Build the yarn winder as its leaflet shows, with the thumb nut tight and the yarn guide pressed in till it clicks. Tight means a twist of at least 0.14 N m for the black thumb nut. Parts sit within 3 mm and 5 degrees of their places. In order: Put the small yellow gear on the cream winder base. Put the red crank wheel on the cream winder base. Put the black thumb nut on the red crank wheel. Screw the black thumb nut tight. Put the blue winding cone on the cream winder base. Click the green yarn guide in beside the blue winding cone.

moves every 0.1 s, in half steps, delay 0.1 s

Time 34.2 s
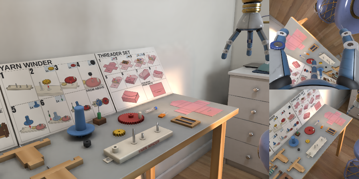C515 R605526460500600500449500414142t500418647i571541647m429541647e643451391

hold
B503502500
B511509500
B521518500
B530525500
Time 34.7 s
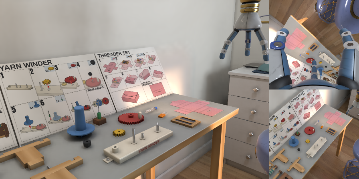C515 R597526459500600500449500414142t500418647i571541647m429541647e637451390

B536530501
B541534501
B543536500
B541535500
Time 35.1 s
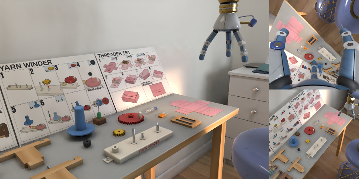C515 R577526456500600500449500414142t500418647i571541647m429541647e616451386

B537531500
B530525500
B522518500
B511510500
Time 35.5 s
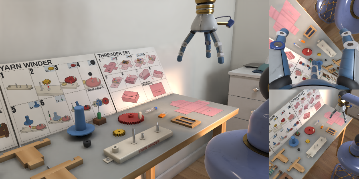C515 R560526453500600500449500414142t500418647i571541647m429541647e599451384

hold
hold
hold
hold
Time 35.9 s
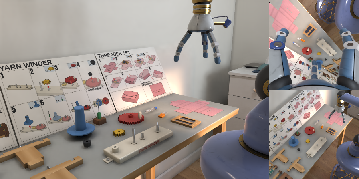C515 R559526453500600500449500414142t500418647i571541647m429541647e598451383

hold
R492504497500508500500t500501500i499500500m501500500
R477512495500516500500t500507500i494497500m506497500
R454524492500524500500t500512500i490494500m510494500
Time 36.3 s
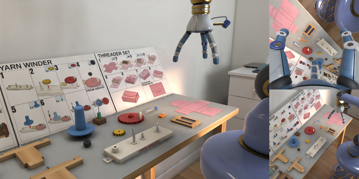C515 R557527452500600500444500417142t500421647i568540647m432540647e597450384

R436534489500530500500t500511500i491494500m509494500
R419544485500534500500t500509499i491495499m509495499
R411550482500536502500t500506500i491495500m509495500
R406552481500536502500t500505500i490495500m510495500
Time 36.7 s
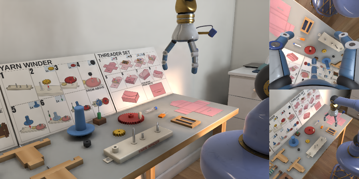C515 R541536449500600500425500434114t500434647i556532647m444532647e589450390

R406552481500536502500t500505500i490494500m510494500
R407554483500534502500t500507500i490494500m510494500
R407556483500534502500t500508500i490494500m510494500
R406556481500536502500t500508500i490494500m510494500
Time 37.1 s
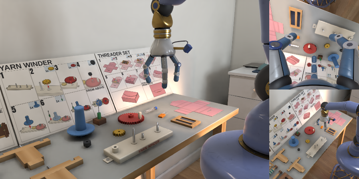C515 R521548446501600500411501455090t500442647i544525647m456525647e576452398

R408556481500536502500t500508500i490494500m510494500
R411558482500536502500t500508500i495497500m505497500
R411560484500534502500t500508500i495497500m505497500
R413562484500534502500t500511500i496498500m504498500
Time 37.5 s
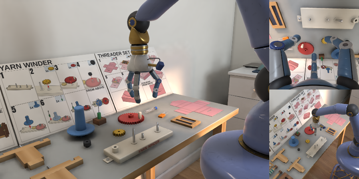C515 R499562442501600499401501483068t500454647i535520647m466520647e560458405

R419564485501536504500t500502500i496498499m504498499
R434560487503536504500t500511498i484491495m516491495
R452552491500534502500t500504500i499500500m501500500
R471538494500528502500t500504500
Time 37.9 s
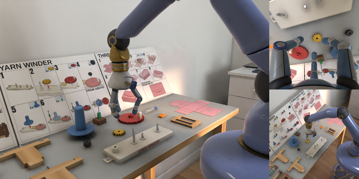C515 R487574439501600499400501509050t500462646i527516645m473516645e546466407

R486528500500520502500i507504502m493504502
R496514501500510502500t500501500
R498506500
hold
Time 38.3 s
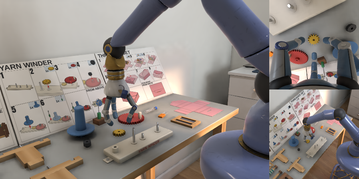C515 R485576439500600500401500516057t500463646i532519647m469519647e543468407

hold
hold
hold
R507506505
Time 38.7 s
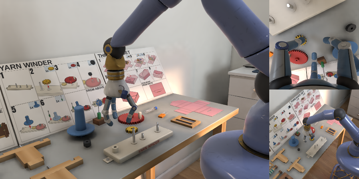C515 R485577439500600500401500516057t500463646i532519647m468519647e543468407

R512514510
R514528514500498500500
R514540512
R509544507
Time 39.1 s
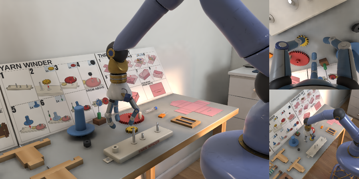C515 R488582442500600499401500515058t500463646i532519647m468519647e542470410

R505540503
R500526502
R500516500
Rt500499501
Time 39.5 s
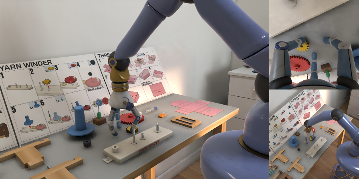C515 R489588442500600500401501515057t500464646i532519647m468519647e540472411

hold
R498508502500498502500t500498502
hold
hold
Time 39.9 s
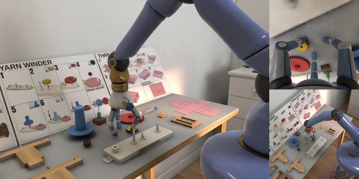C515 R488588442501600500401501514057t500464646i532519647m468519647e539472411

R500496502
R501482504
R505462505500494502500
R513446506500486502500t500500499
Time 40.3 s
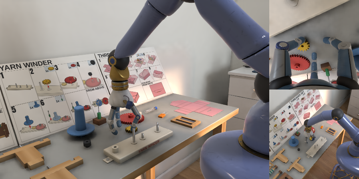C515 R489582443500600500401500511058t500462647i532519647m468519647e542470411

R522446513500476500500t500501499
R529456518500468500500
R531474518500464500500
R529490516500464500500
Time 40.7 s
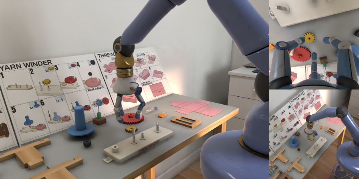C515 R495575446500600500401500487058t500463647i532519647m468519647e550465411

R520502511500470500500
R511512505500478498500
R504510501
R500506500
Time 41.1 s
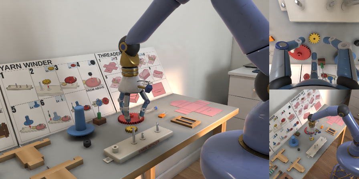C515 R497576447500600500403500474058t500463647i532519647m468519647e551465412

R500502500500500500500
hold
hold
R498508500500498500500
R498518500500496500500
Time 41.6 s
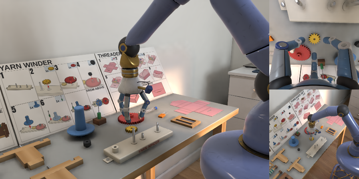C515 R497577447500600500403500474058t500463647i532519647m468519647e550465413

R496534501500494500500
R496544501500492502500
R498544500
R502536500500498500500
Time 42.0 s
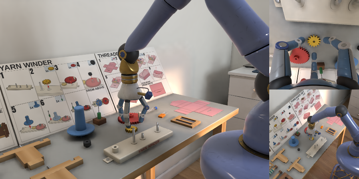C515 R496585447500600500405500469058t500463647i532519647m468519647e547469416

R502524500
R500514500
R500506500
hold
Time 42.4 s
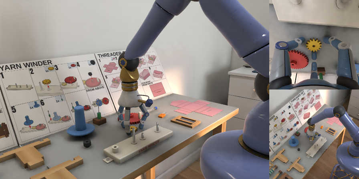C515 R496589447500600500405500469057t500463647i532518646m469518646e545470417

hold
Rt500505500i496497500m504498500
Rt500511500i491495500m509495500
Rt500501500i498499500m502499500
Rt500504498i493496498m507496498
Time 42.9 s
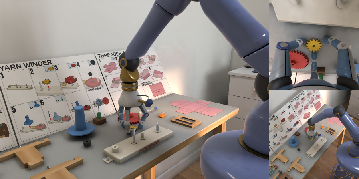C515 R497589447500600500405500469046t500470647i527516646m473516646e545470417

Rt500508497i489494496m511494496
Rt500510497i488493496m512493496
R500494502t500508498i491494497m509495497
R500484500
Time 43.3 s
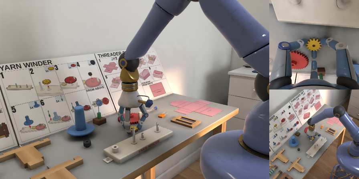C515 R497589447500600500405500469040t500471645i524514645m476514645e545470417

R501468496500508500500
R505450491500522500500m508495498
R509440479500544500500
R515440462500566500500
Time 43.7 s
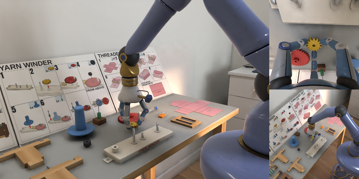C515 R498579445500600500401500486040t500471645i524514645m476514646e550465412

R519446451500580500500
R522454442500586498500
R523464438500588498500
R523474436500588498500
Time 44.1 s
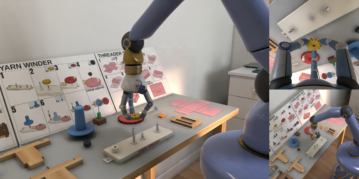C515 R501570435500600500408500539040t500471645i524514645m476514646e557458400

R522484442498584500500
R519496451498578500500
R515514464500560498500
R509534477500534498500
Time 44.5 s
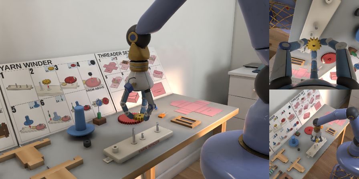C515 R506568423500600500446500584040t500471645i524514645m477514646e562456394

R505542489500514500500
R502536498
R500522500
R500510500
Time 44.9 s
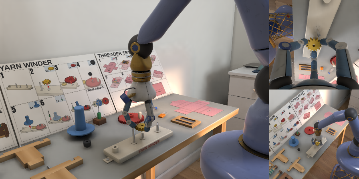C515 R507576421500600500455500589040t500471645i524514645m477514646e558457395

hold
R500500500
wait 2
R500500502
R501502506
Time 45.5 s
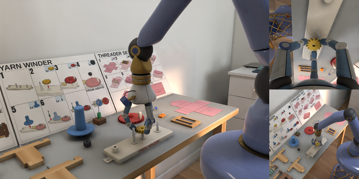C515 R507577421500600500455500589040t500471645i524514645m477514646e558457395

R501504506i492493497m508494496
R501504506
R501502506500498500500
R499502508
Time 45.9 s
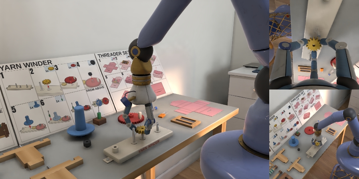C515 R507578422500600500455500589040t500471646i525513645m477513645e557458396

R499504506
R500508502
R502510500
R500512500
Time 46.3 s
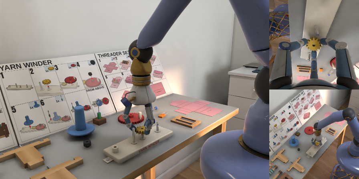C515 R507579423500600500454500589040t500471646i525513646m477513645e556458396

R500510500
R500510500
R500510500
R500510500t500508498i491495497m507495498
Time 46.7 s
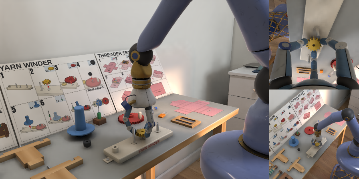C515 R507581423500600500454500589040t500471646i525513646m477513645e554459397

R500510500
R500512500
R500510500
R500506500
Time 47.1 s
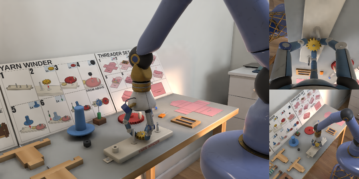C515 R507584423500600500454500589040t500471646i524513646m476513646e552460397

R502504500
hold
hold
R500500500t500506498i494495498m506496498
Rt500502499i498498499m502499499
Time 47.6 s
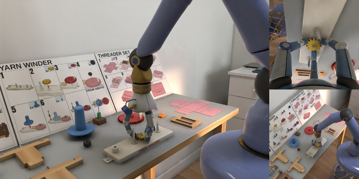C515 R507584423500600500454500589040t500470646i524514646m476513646e552460397

R500498500t500499500i501500500m499500500
R500496500t500499500i501501500m499501500
R500486500t500498500i501501500m498501500
R500474500t500498500i502501500m498501500
R500452500t500497500i503501500m497501500
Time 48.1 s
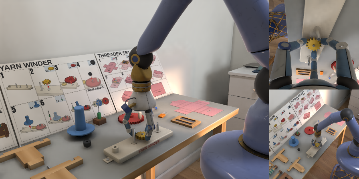C515 R507580423500600500454500589046t500468646i527515646m474515646e554459397

R500436502i503502500m496502500
R498436512i503502500
R493448525500504498500t500499500m498502500
R489466550500508498500
